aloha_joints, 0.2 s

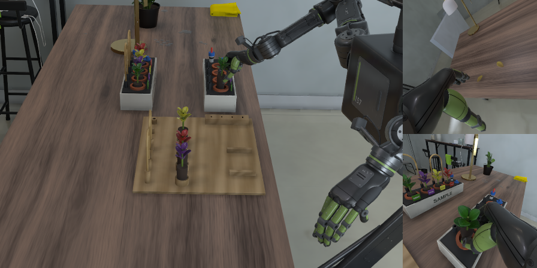R joints 66 115 -97 118 20 -47 137, 307 -635 118, 51 -6 -86, 10 -99 13, 16, tips 15 25 125, 16 67 125, 6 45 64, -10 42 57, -22 41 52. L joints 46 107 -34 128 80 -66 48, 366 421 259, 1 0 -100, -96 -26 -1, 96, tips 15 12 123, 21 -106 124, 4 -106 125, -13 -107 122, -28 -104 102. Torso joints 358. Base. Camera 899 1297 1008, -23 -84 -49, -97 24 3
[0.803, 1.863, -0.601, 2.233, 1.402, -1.152, 0.836, 1.00, 0.015, 0.012, 0.123, 0.021, -0.106, 0.124, 0.004, -0.106, 0.125, -0.013, -0.107, 0.122, -0.028, -0.104, 0.102, 1.161, 2.013, -1.694, 2.053, 0.356, -0.825, 2.395, 0.17, 0.015, 0.025, 0.125, 0.016, 0.067, 0.125, 0.006, 0.045, 0.064, -0.010, 0.042, 0.057, -0.022, 0.041, 0.052, 0.358, 0.000, 0.000, 0.000]

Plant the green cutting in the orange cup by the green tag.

[0.802, 1.862, -0.600, 2.234, 1.401, -1.153, 0.837, 1.00, 0.015, 0.012, 0.123, 0.021, -0.106, 0.124, 0.004, -0.106, 0.125, -0.013, -0.107, 0.122, -0.028, -0.104, 0.102, 1.172, 1.982, -1.761, 2.029, 0.288, -0.816, 2.460, 0.01, 0.016, 0.032, 0.122, 0.016, 0.061, 0.124, 0.006, 0.045, 0.064, -0.011, 0.042, 0.057, -0.021, 0.040, 0.053, 0.357, 0.000, 0.000, 0.000]
